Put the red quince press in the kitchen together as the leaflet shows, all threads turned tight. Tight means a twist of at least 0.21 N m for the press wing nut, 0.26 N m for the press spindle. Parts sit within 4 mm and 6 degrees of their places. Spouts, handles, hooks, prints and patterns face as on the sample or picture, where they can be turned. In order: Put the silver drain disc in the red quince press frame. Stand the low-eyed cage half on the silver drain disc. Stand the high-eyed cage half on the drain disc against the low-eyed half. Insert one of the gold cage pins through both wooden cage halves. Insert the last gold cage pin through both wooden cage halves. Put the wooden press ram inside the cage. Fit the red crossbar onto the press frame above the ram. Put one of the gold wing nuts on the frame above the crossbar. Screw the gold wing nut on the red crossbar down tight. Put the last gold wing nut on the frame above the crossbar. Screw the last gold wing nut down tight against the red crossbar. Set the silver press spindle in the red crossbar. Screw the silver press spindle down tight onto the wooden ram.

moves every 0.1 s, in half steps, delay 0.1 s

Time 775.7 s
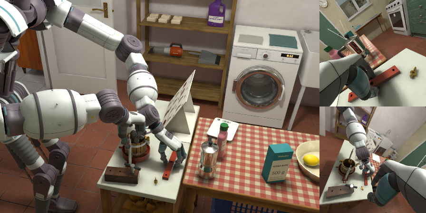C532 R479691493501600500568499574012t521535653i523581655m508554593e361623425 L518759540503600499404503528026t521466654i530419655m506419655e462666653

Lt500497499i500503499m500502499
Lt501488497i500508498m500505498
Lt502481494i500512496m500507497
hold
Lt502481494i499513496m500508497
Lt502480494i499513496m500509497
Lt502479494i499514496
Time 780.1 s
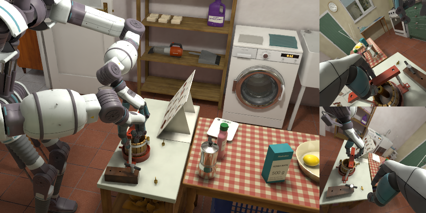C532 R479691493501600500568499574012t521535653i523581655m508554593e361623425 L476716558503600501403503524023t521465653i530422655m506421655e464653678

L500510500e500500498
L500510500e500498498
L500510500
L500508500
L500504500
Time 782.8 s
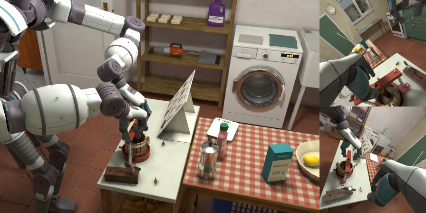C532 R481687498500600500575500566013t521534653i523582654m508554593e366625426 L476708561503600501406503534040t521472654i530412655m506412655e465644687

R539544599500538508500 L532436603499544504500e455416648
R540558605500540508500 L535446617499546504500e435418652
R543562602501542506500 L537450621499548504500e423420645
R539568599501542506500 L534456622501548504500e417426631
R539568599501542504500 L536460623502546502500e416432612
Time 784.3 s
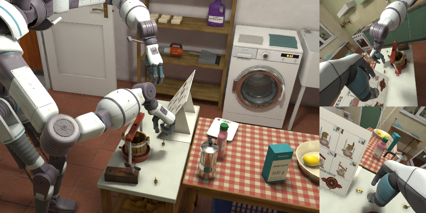C532 R510739571489598518595516472013t521534653i523582654m508554593e419675478 L494693622500600500454500589040t521472654i530412655m506412655e430615743

R503560515
R501542506500500498500
R500522500 L500498500500502500500
hold
hold
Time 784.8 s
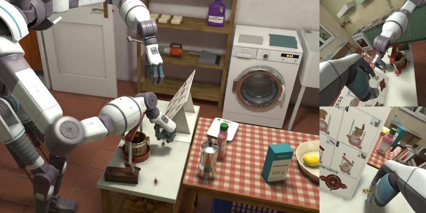C532 R511750573490598517595515471013t521534653i523582654m508554593e418679482 L494692622500600500455500589040t521472654i530412655m506412655e430615743

hold
R497512497t500501500
R495522495t500504500i500497500
R497532497e496506501
R498530500t500504500 L500500500
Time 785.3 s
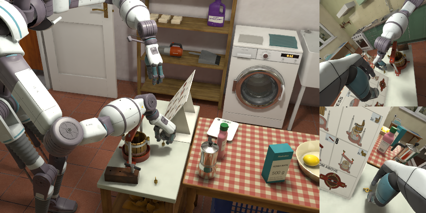C532 R511753573490598517595515471011t521536653i523581654m508554593e417680482 L494692622500600500455500589040t521472654i530412655m506412655e430615743

R500520500t500503500i500497500
Rt500503500i500497500
Rt500503500
Rt500503500i500497500
Rt500503500i500497500
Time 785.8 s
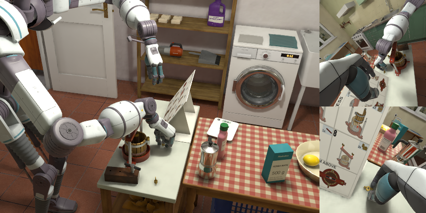C532 R511757573490598517595515471004t521541653i524577654m508554593e417681482 L494692622500600500455500589040t521472654i530412655m506412655e430615743

Rt500503500i500497500
Rt500503500i500497500
Rt500503500i500497500
Rt500503500i501497500
Rt500503500i501496500
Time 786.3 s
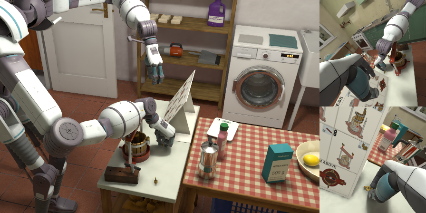C532 R511757573490598517595515471000t522545653i524572655m508554593e417681482 L494692622500600500455500589040t521472654i530412655m506412655e430615743

Rt500503500
Rt500503500i500496500
Rt500499500i499500500
Rt500503499i500497499m500500499
R500496500t500507497i501493497m500500496
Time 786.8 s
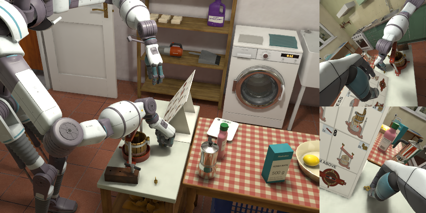C532 R511757573490598517595515471000t522547653i524570655m508554593e417681482 L494692622500600500455500589040t521472654i530412655m506412655e430615743

R498474502500498500500t501510497i502491497
R498444502500496500500m500500496
R492410500498492498500m500500496e510462472
R483388502498488498500m500500496e512452464
R472376504498486498500i501491497m500500496e509450461
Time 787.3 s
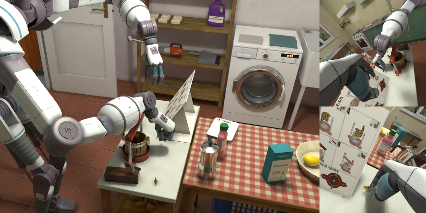C532 R510743573491598516596513475000t522549652i525568654m508554587e419674477 L494692622500600500455500589040t521472654i530412655m506412655e430615743

R459378507500484500500m500500496e504454462
R445382508500484498500e500456461
R434390510498486498500m500500496e498458463
R428408511498488500500
R432422509500490500500
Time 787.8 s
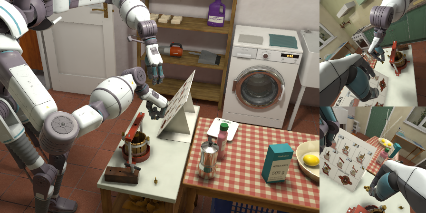C532 R496712575492599514599509487000t522549653i525568654m508554582e418664467 L494692622500600500455500589040t521472654i530412655m506412655e430615743

R439454509500492502500m500501498
R451480508
R468508505
R483524502e494508499
R494522501e496504499
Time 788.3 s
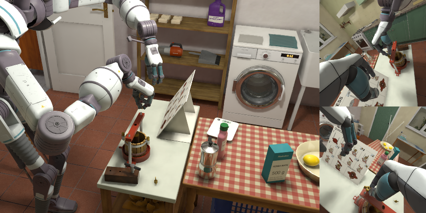C532 R484706577492599514599509492000t522549653i525568654m508555579e416664465 L494692622500600500455500589040t521472654i530412655m506412655e430615743

hold
hold
hold
hold
hold
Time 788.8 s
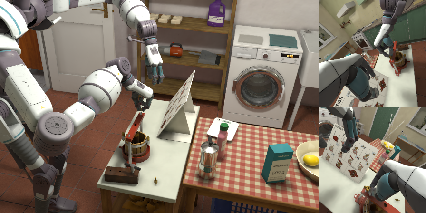C532 R483708577491599514599510492000t522549653i525568654m508555579e416664465 L494692622500600500455500589040t521472654i530412655m506412655e430615743

R498502500504500493500
R495508497510500482500
R493510494511500480500
R495508497
R500508500
